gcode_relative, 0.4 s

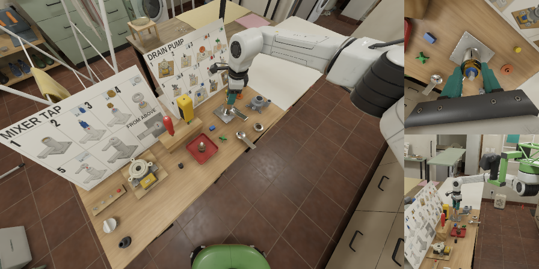R 927 68 111, 0 0 -100, 100 -5 0, 41. Base. Head 0 63. Camera 506 195 575, 45 0 -89, 0 -100 0

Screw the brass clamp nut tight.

G91 G1 X0.6 Y0.3 Z0.0 A-0.3 B0.1 C46.2 S40.8
